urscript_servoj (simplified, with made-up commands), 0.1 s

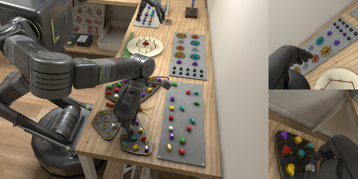R joints 115 40 -121 100 -92 103 -17, 471 -304 820, 0 0 -100, -30 -96 0, 5, tips 15 33 125, 15 62 126, 7 44 67, -10 41 59, -21 40 54. L joints 85 60 -53 130 66 -98 60, 448 230 961, 0 0 -100, -100 0 0, 96, tips 15 12 123, 21 -106 124, 4 -106 125, -13 -107 122, -28 -104 102. Torso joints 191. Base. Camera 583 -776 1467, -15 71 -69, 98 20 0
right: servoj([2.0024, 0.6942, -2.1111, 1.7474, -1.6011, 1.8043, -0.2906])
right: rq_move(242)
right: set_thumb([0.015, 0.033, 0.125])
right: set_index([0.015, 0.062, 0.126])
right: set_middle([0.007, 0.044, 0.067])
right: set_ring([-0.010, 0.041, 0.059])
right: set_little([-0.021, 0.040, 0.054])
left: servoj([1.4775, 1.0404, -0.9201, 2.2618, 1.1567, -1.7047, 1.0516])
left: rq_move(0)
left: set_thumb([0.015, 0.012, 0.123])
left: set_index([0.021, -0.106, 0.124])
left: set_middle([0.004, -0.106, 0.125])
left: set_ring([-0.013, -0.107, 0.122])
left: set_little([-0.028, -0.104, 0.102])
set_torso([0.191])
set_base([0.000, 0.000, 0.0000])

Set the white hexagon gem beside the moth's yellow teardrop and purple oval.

right: servoj([1.9865, 0.6889, -2.1138, 1.7325, -1.5995, 1.7989, -0.2785])
right: rq_move(255)
right: set_thumb([0.016, 0.041, 0.123])
right: set_index([0.016, 0.053, 0.124])
right: set_middle([0.007, 0.044, 0.068])
right: set_little([-0.021, 0.040, 0.053])
left: servoj([1.4782, 1.0404, -0.9201, 2.2629, 1.1568, -1.7055, 1.0523])
set_base([0.000, 0.000, 0.0003])
